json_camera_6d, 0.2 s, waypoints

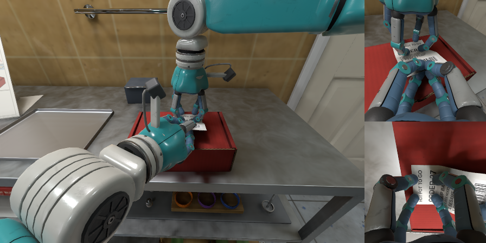R 16 -18 397, -1 80 60, -71 42 -57, 33, tips 0 -24 123, 23 0 123, 0 23 122, -24 0 123. L 7 16 316, 45 -23 87, 67 -56 -49, 0, tips 0 6 123, 7 0 123, 0 -7 123, -7 0 124. Base. Head 1 34. Camera 1055, 0 -83 -57
{"right": {"position": [0.016, -0.018, 0.397], "rotation": [0.704, 0.429, -0.566, -0.710, 0.418, -0.567], "gripper": 0.033, "thumb": [0.000, -0.024, 0.123], "index": [0.023, 0.000, 0.123], "middle": [0.000, 0.023, 0.122], "ring": [-0.024, 0.000, 0.123]}, "left": {"position": [0.007, 0.016, 0.316], "rotation": [-0.593, -0.800, 0.096, 0.670, -0.556, -0.491], "gripper": 0.000, "thumb": [0.000, 0.006, 0.123], "index": [0.007, 0.000, 0.123], "middle": [0.000, -0.007, 0.123], "ring": [-0.007, 0.000, 0.124]}, "base": [0.000, 0.000, 0.000], "head": [0.020, 0.600]}

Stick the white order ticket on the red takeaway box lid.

{"right": {"position": [0.017, -0.015, 0.399], "rotation": [0.704, 0.427, -0.567, -0.710, 0.418, -0.567], "gripper": 0.037, "thumb": [0.000, -0.024, 0.123], "index": [0.025, 0.000, 0.124], "middle": [0.000, 0.027, 0.125], "ring": [-0.023, 0.000, 0.123]}, "left": {"position": [0.007, 0.016, 0.316], "rotation": [-0.592, -0.800, 0.096, 0.671, -0.556, -0.491], "gripper": 0.000, "thumb": [0.000, 0.007, 0.123], "index": [0.008, 0.000, 0.123], "middle": [0.000, -0.008, 0.123], "ring": [-0.009, 0.000, 0.124]}, "base": [0.000, 0.000, 0.000], "head": [0.021, 0.600]}
